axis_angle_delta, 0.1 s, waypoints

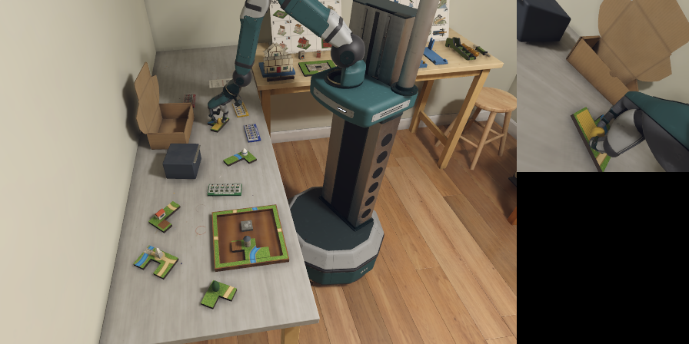R 418 -343 29, -6 -8 -100, 79 -61 0, 9, tips 15 29 124, 16 63 126, 6 44 71. Base. Camera 923 820 863, -38 -64 -67, -85 53 -3

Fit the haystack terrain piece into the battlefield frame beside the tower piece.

position: 0.0 0.0 0.2; rotation: 0.40 -0.43 -0.81 24.9; gripper: 0.0; thumb: 0.0 0.4 -0.1; index: 0.0 -0.3 0.0; middle: 0.0 0.0 -0.1
